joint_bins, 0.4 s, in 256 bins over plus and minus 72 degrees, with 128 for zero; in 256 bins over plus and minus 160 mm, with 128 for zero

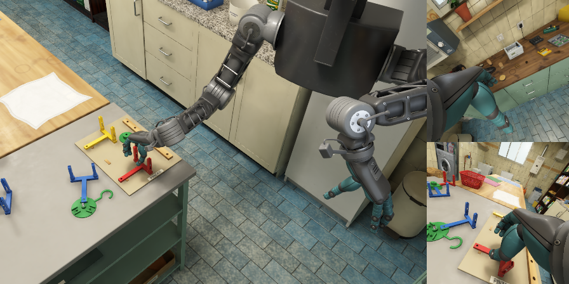R joints 0 16 6 106 -30 -102 99, 441 -495 117, 22 -18 -96, -32 -94 10, 40, tips 15 20 124, 23 75 125, 7 75 125, -10 40 66. L joints 128 24 -122 85 97 -98 127, 590 191 468, 5 -9 -99, -24 -97 7, 96, tips 15 12 123, 21 -106 124, 4 -106 125, -13 -107 122. Torso joints 511. Base. Camera 1172 71 1149, -65 -25 -72, -43 90 8

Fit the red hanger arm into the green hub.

142 132 134 112 139 114 108 106 128 128 128 128 128 128 128 128 128 128 128 128 128 128 128 128 128 128 128 255 128 128 128 128 128 128 128 128 128 128 128 128 128 128 128 128
